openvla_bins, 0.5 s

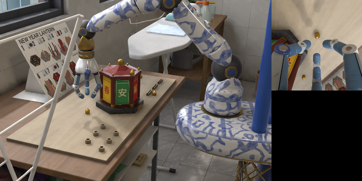R -188 13 1544, -2 93 36, -93 -15 34, 30, tips 0 -23 146, 20 12 146, -20 12 147. Base. Camera 671, 3 -93 -36

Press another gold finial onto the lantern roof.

127 147 135 128 125 127 54 128 128 128 128 128 128 128 128 128 128 128 128
